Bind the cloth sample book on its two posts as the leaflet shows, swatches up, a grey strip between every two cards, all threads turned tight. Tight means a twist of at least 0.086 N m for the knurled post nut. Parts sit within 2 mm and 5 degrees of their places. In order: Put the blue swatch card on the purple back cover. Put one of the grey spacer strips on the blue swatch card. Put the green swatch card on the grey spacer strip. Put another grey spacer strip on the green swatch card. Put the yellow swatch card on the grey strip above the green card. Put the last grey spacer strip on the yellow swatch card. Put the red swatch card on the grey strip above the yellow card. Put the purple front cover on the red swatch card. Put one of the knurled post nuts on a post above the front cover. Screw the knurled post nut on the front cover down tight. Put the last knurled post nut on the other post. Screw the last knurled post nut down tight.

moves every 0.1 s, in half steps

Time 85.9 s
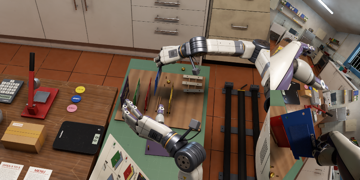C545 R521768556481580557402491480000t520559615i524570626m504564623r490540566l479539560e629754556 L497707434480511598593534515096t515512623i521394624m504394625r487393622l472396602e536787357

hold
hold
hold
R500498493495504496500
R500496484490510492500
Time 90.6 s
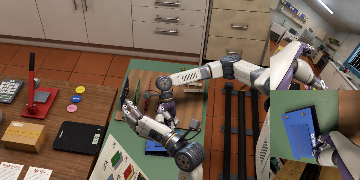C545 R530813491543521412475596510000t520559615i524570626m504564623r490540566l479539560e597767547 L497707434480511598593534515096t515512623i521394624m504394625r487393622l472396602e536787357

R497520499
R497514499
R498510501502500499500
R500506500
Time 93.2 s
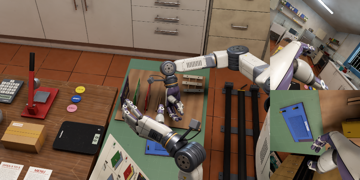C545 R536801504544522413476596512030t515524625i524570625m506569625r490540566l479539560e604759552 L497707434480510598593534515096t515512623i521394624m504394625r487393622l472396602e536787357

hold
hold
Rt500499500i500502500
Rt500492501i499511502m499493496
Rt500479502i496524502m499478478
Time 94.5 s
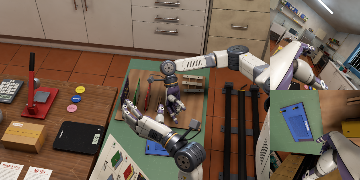C545 R536800504544522413476596512060t515496624i515599625m506543575r490540566l479539560e604759552 L497707434480511598593534515096t515512623i521394624m504394625r487393622l472396602e536787357

R512460523503502501500t500515497i500487501
R520440541504502500500t500510491i500487490
R526436559514508501500t501511484i500486485
R527448575529514501500t501510486i501489483
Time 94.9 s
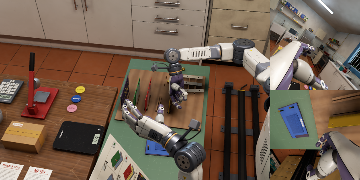C545 R540789514540529413476595520034t516513612i515580614m506543574r490540566l479539560e609752555 L497707434481510598593534515096t515512623i521394624m504394625r487393622l472396602e536787357

R526472589546522503500t501511491i501491491
R522498599558528503500t501510497i502490497
R523520603565532503500t500503499i501496498r500500499l500500499
R523534608568534504500t500502500i500496500l501500500
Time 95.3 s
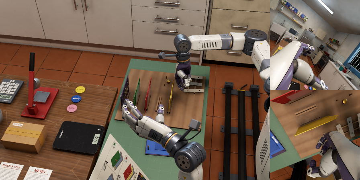C545 R545791535522563426483577561021t517522607i517572607m506543574r490540566l479539559e620742558 L497707434481510598593534515096t515512623i521394624m504394625r487393622l472396602e536787357

R525544607568532504500i500497500l501500500
R527552607567532502500t500502500l500500501
R533558609567532502500t500503500
R534560606565532503500t501505498i501495498m500500499l500500499
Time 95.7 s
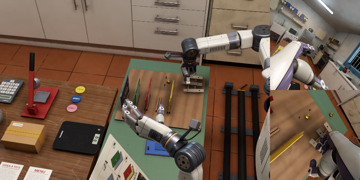C545 R550802559507591459500541591017t516524607i517569608m506543574r490540566l479539560e629737559 L497707434481510598593534515096t515512623i521394624m504394625r487393622l472396602e536787357

R535558600563530504500t501502500i500500499m500501500l500500499
R534554592559528504500t501503499i501496499m500500499
R530546573549524503500t500499501i500502501m500500501r500500501
R521534550533516501500l500500501
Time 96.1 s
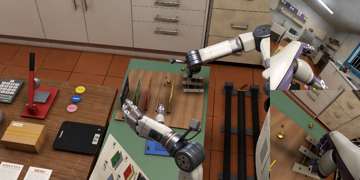C545 R556812578501600495517505598013t517526606i518567607m506543574r490540566l478539559e631737558 L497707434480511598593534515096t515512623i521394624m504394625r487393622l472396602e536787357

R511520526519510500500i499503501
R506508510t500499500
hold
hold
hold
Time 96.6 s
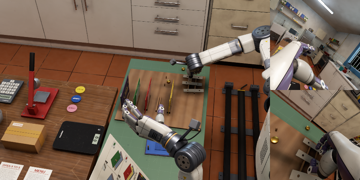C545 R557814580500600500520500598016t517525606i517569608m506543574r490540566l478539560e631738558 L497707434480510598593534515096t515512623i521394624m504394625r487393622l472396602e536787357

R499508498
R497516499
R498528501
R497536499
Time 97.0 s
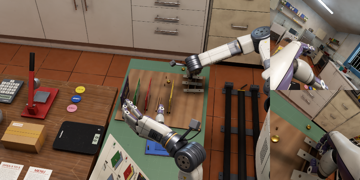C545 R557817580501600500520500598016t517525606i517569608m506543574r490540566l478539560e630740558 L497707434480510598593534515096t515512623i521394624m504394625r487393622l472396602e536787357

R499542498
R499538498
R500528500
R499520498
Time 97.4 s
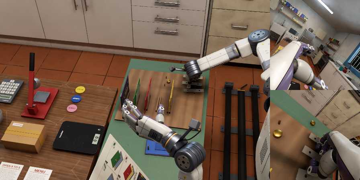C545 R557824580501600500520500598016t517525606i517569608m506543574r490540566l478539560e628743558 L497707434480511598593534515096t515512623i521394624m504394625r487393622l472396602e536787357

R500512500501500502500
R500508500
hold
hold
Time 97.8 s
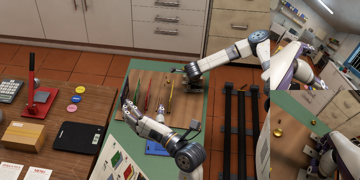C545 R557826580500600501520499598016t517525606i517569607m506543574r490540566l478539560e628744558 L497706434480510598593534515096t515512623i521394624m504394625r487393622l472396602e536787357

hold
hold
hold
Ri500500501
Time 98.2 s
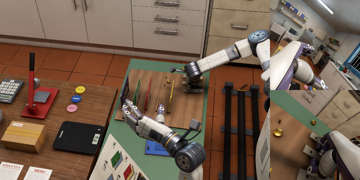C545 R557826580500600501520499598016t517525606i517569607m506543574r490540566l478539560e628743558 L497707434480510598593534515096t515512623i521394624m504394625r487393622l472396602e536787357

hold
hold
Rt500505501i500496501
Rt500505500
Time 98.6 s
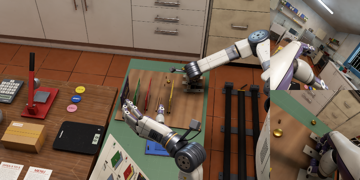C545 R557826580500600501520499598015t517525606i517568607m506543574r490540566l478539560e628743558 L497707434480510598593534515096t515512623i521394624m504394625r487393622l472396602e536787357

Ri500495500
Ri501495500
Ri501495500
Ri500496500
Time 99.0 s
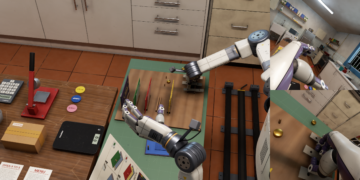C545 R557826580500600501520499598009t517529606i518563607m506543574r490540566l478539560e628743558 L497707434480510598593534515096t515512623i521394624m504394625r487393622l472396602e536787357

Rt500499500i499500500
Rt500501499i500498499m500500499r500500499l501500499
R502504499t501503499i501497499m500500497r500500497l501500497
R502500499t501504499i501495499
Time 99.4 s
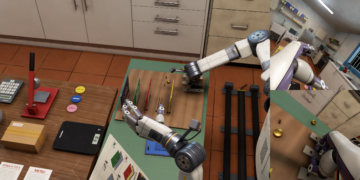C545 R557826580500600501520499598008t517529606i518563607m506543573r490540565l479539559e628743558 L497707434480510598593534515096t515512623i521394624m504394625r487393622l472396602e536787357

R502492499t501505498m500500497r500500497l501500497
R499480498t500505498i501493498m500500497r500500497l501500497
R495460496
R490442483t500506498i501492497m500500497r500500497l500500498
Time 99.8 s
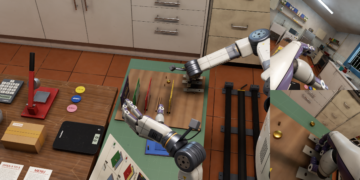C545 R556822580500600501520499598008t518530607i518563608m506544569r490540562l479539555e629742558 L497707434480511598593534515096t515512623i521394624m504394625r487393622l472396602e536787357

R482426466t500506497i501492496m500500497r500500497l500500498
R472418447
R465414430500496500500m500500497r500501497l500501498
R457420421500488500500e468506501
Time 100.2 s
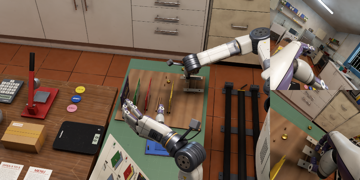C545 R551805569499600501519499598008t518530607i518562608m506544566r491540559l479539553e627741558 L497707434480510598593534515096t515512623i521394624m504394625r487393622l472396602e536787357

R448428417499478498500m500500497
R439438415499464498500
R436450413499452498500m500501498r499501499l500501499
R435462411500446500500
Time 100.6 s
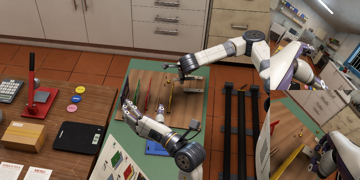C545 R540792552500600501495499600008t518530607i518562608m506544563r490541557l479540552e618744558 L497707434480510598593534515096t515512623i521394624m504394625r487393622l472396602e536787357

R435474408500442500500
R437486407498444501500m500501500r500502499l500501499
R436496405498444501500
R436508401500442500500
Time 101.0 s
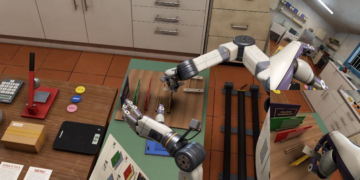C545 R526788533500600500456500590009t518530607i518562608m506545563r490543556l478542551e607749556 L497707434480511598593534515096t515512623i521394624m504394625r487393622l472396602e536787357

R440520401500444500500e445522482
R442532397498444501500
R446542399498444501500
R449552400500444500500
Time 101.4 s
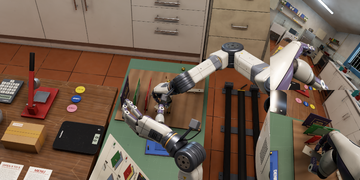C545 R516793514500600500428500569009t518530607i518562608m506545563r490543556l478542551e596755551 L497707434480510598593534515096t515512623i521394624m504394625r487393622l472396602e536787357

R452562401500446500500
R456570403497450499500
R459574408498452501500e463534469
R464572417498456501500
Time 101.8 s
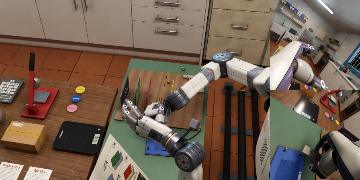C545 R505807492500600500406500533009t518530607i518562608m506545563r490543556l478542551e586763544 L497707434480511597593534515096t515512623i521394624m504394625r487393622l472396602e536787357

R473564432498464501500
R482548455498476501500
R491530473500486500500
R496514489500494500500
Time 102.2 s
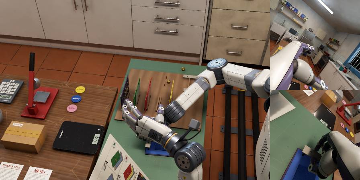C545 R500817481501600500401500514009t518530607i518562608m506545563r490543556l478542551e582767539 L497707434480511598593534515096t515512623i521394624m504394625r487393622l472396602e536787357

hold
R501502502498500501500
hold
hold
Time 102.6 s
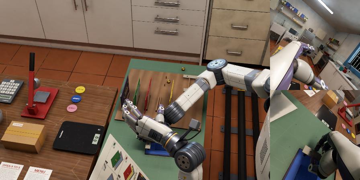C545 R500818480500600500401500513009t518530607i518562608m506545563r490543556l478542551e582768539 L497707434480510598593534515096t515512623i521394624m504394625r487393622l472396602e536787357

R500500500498500501500
R500500500496500500500
R501502502491500501500
R499504503487500501500
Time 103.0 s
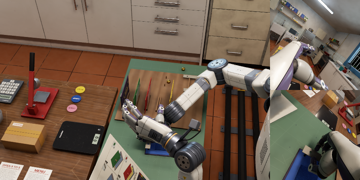C545 R500818480500600496401500513009t518530607i518562608m506545563r490543556l478542551e583768540 L497707434480510598593534515096t515512623i521394624m504394625r487393622l472396602e536787357

R499504503485498502500
R499504503487498501500
R501504502488500500500
R500502500493500500500
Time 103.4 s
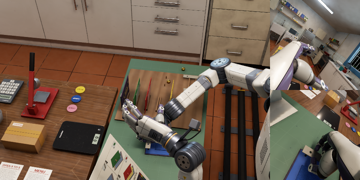C545 R500819480499599487401501512009t518530607i518562608m506545563r490543556l478542551e586768542 L497707434480511598593534515096t515512623i521394624m504394625r487393622l472396602e536787357

hold
hold
hold
R500500500499500503500
R500502500500500504500
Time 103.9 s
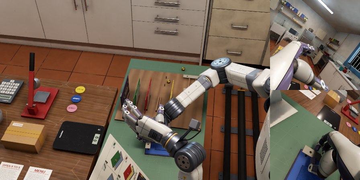C545 R500819480499599486401501512009t518530607i518562608m506545563r490543556l478542551e587768542 L497707434480511598593534515096t515512623i521394624m504394625r487393622l472396602e536787357

R502506499500500504500
R502508499500500504500
R500510500
R500512500
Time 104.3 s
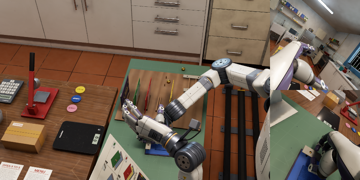C545 R500820480496599486401498512009t518530607i518562608m506545563r490543556l478542551e588769542 L497707434480511598593534515096t515512623i521394624m504394625r487393622l472396602e536787357

R500514500
R500514500501500502500
R500512500
R500512500
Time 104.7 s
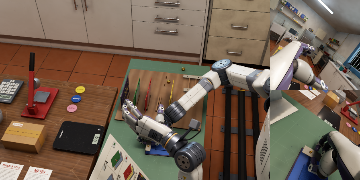C545 R500823480495599486401497512009t518530607i518562608m506545563r490543556l478542551e588770541 L497707434480511598593534515096t515512623i521394624m504394625r487393622l472396602e536787357

R500512500
R500512500
R500512500
R500512500
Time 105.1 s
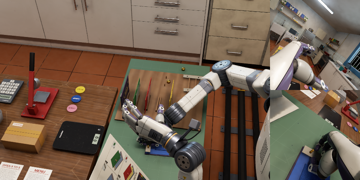C545 R500825480495599486401497512009t518530607i518562608m506545563r490543556l478542551e589771541 L497707434480511598593534515096t515512623i521394624m504394625r487393622l472396602e536787357

R500510500
R500508500
R500506500t499506497
hold
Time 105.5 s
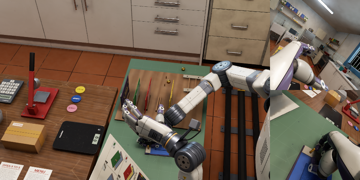C545 R500827480495599486401497512009t517530607i518562608m506545563r490543556l478542551e589772541 L497707434480511598593534515096t515512623i521394624m504394625r487393622l472396602e536787357

hold
hold
Rt500503498i501496498
Rt500501500i500499500
Rt500498500i500502500
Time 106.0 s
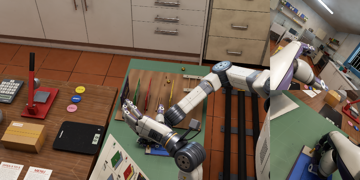C545 R500827480495599486401497512009t517530607i518562608m506545563r490543556l478542551e589772540 L497707434480511598593534515096t515512623i521394624m504394625r487393622l472396602e536787357

Rt499495500i499504500
Rt499493500i499508500m500499502r500499502l500499501
Rt500496500i499506500m500499506r500498504l500498504
Ri500503499m500498507r500499503l501497504
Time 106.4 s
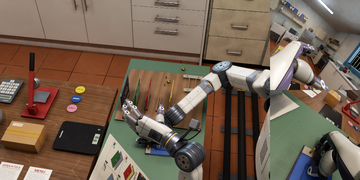C545 R500827480495599486401497512017t516524607i517569608m506544565r490542558l478541552e589772540 L497707434480511598593534515096t515512623i521394624m504394625r487393622l472396602e536787357

Rt501501499m500499507r500499506l501499505
R500498500m500500506r500499505
R500494500r500500504l500500502
R500484500r500500502l500500502e496486505
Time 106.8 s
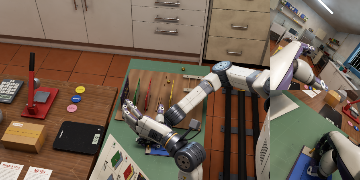C545 R500827480495599486401497512016t517525606i517569607m506543573r490540563l479540557e589772541 L497707434480511598593534515096t515512623i521394624m504394625r487393622l472396602e536787357

R500468500r500500502
R500454500l500500502
R500446500r500500502
R500446500
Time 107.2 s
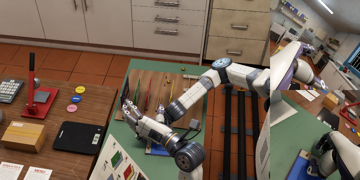C545 R500820480495599486401497512016t517525606i517569607m506544574r490540565l478539559e588768542 L497707434480510598593534515096t515512623i521394624m504394625r487393622l472396602e536787357

R500458500l501500501
R500476500
R500490500
hold
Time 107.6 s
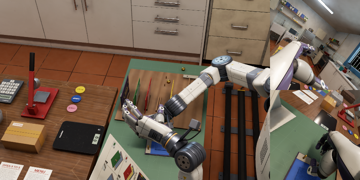C545 R500812480495599486401497512016t517525606i517569607m506544574r490541566l479539560e587766543 L497707434480510598593534515096t515512623i521394624m504394625r487393622l472396602e536787357

hold
Rt500499501i500501502m500500501
Rt500495508i499507510m500500510
Rt500483517i501521517m499508530
Rt500471517i502527515m499536547
